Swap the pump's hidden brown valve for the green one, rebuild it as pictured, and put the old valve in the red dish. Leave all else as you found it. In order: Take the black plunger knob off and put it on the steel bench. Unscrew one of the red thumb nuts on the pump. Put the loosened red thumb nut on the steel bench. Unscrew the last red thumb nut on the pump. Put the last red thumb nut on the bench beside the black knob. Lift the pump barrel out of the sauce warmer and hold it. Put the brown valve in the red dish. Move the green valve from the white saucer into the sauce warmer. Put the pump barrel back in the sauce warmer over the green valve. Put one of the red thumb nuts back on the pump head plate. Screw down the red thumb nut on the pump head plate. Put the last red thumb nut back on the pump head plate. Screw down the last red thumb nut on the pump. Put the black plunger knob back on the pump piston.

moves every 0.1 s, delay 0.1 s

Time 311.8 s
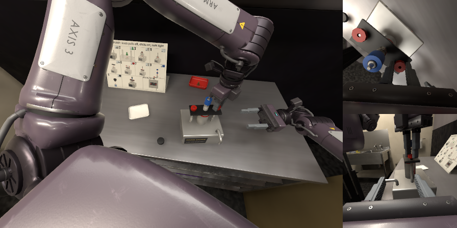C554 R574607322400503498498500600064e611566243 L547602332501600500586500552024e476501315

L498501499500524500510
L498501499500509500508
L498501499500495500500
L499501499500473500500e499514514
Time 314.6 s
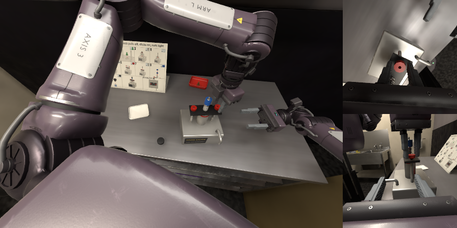C554 R574607322400503498498500600064e611566242 L547602332501600500550500413032e473513326

L498499500500469500500
L498499500500483500500
hold
hold
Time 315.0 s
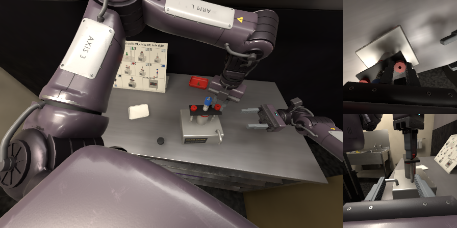C554 R574607322400503498498500600064e611566242 L546602332500600500585500448024e473516327

hold
hold
L498500499500514500500
L499500499500529500500
L499500499500543500500e503490493
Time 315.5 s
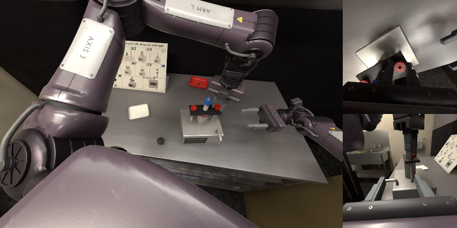C554 R574607322400503498498500600064e611566242 L546602332500600500581500441024e473516327

L499500499500553499500
L499500499500557500500
L498500499500558500500e505488490
L498500499500558500500
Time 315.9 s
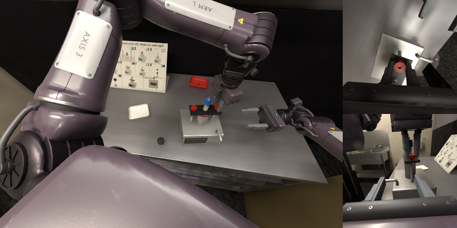C554 R574607322400503498498500600064e611566243 L547602332500600500518500402024e474511324

L498500499501558500500
L499500499501559500500e506488488
L499500499500559500500
L499500499500558500500
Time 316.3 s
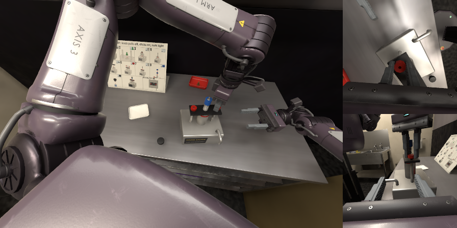C554 R574607322400503498498500600064e611566242 L547602332500600500434500424024e475505319

L498500499501558500500e504494493
L498500499501558500500e503500498
L498500499500558500500e502502501
L498500499500558500500e503501500
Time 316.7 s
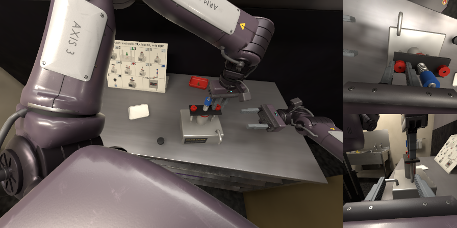C554 R574607322400503498498500600064e611566243 L546602332500600501400500504024e475502316

L498500499500558500500e503501500
L498500499500558500500e503503501
L498500499500558500500e503503501
L498500499500559500500e503503501
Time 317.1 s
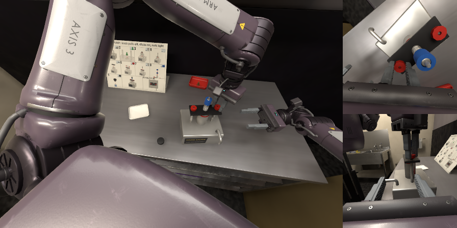C554 R574607322400503498498500600064e611566242 L547602332500600500441500580024e475501316

L498500499500559500500e504502500
L498500499500558500500e504502500
L498500499501558500500e504502500
L498500499501558500500e504502501
